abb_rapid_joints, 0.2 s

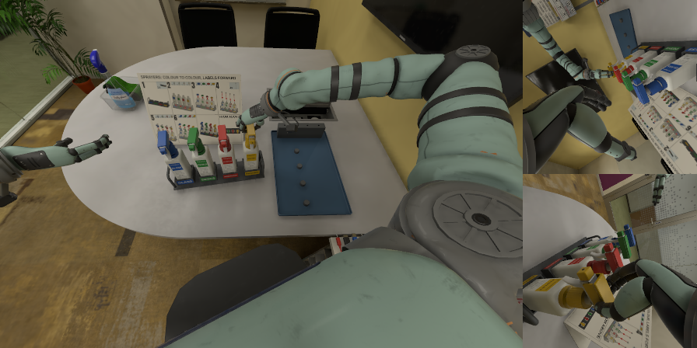R joints 81 75 -84 113 89 -36 -13, 512 -185 252, 41 -11 -91, 24 97 0, 20, tips 13 23 104, 20 56 105, 6 56 105. L joints 31 71 -21 110 132 -41 -113, 520 218 340, 87 -35 -35, 38 93 0, 73, tips 13 3 104, 18 -82 105, 3 -82 105. Torso joints 286. Base. Head -24 53. Camera 103 -30 651, 49 -24 -84, -40 -92 3
T_ROB_R: MoveAbsJ [81.1,74.7,-83.8,112.7,89.2,-36.0,-13.1], vmax, fine, tool0;
T_ROB_R: g_MoveTo 20.1;
T_ROB_R: Set_thumb [12.8,23.2,104.0];
T_ROB_R: Set_index [19.8,55.9,104.7];
T_ROB_R: Set_middle [5.6,55.8,104.9];
T_ROB_L: MoveAbsJ [30.9,71.0,-21.4,110.0,132.4,-41.5,-113.5], vmax, fine, tool0;
T_ROB_L: g_MoveTo 73.1;
T_ROB_L: Set_thumb [13.1,3.5,104.4];
T_ROB_L: Set_index [17.7,-82.1,105.1];
T_ROB_L: Set_middle [3.4,-82.4,105.1];
Set_torso [285.7];
Set_base [0.0,0.0,0.0];
Set_head [-23.7,52.6];

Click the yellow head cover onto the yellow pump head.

T_ROB_R: MoveAbsJ [79.9,74.0,-84.0,112.4,86.6,-35.2,-12.1], vmax, fine, tool0;
T_ROB_R: g_MoveTo 5.3;
T_ROB_R: Set_thumb [13.9,39.6,98.8];
T_ROB_R: Set_index [18.7,47.6,102.3];
T_ROB_R: Set_middle [4.7,48.1,101.4];
T_ROB_L: Set_thumb [13.1,3.4,104.4];
T_ROB_L: Set_index [17.7,-82.5,105.2];
T_ROB_L: Set_middle [3.2,-83.0,105.1];
Set_base [0.1,-0.1,0.0];
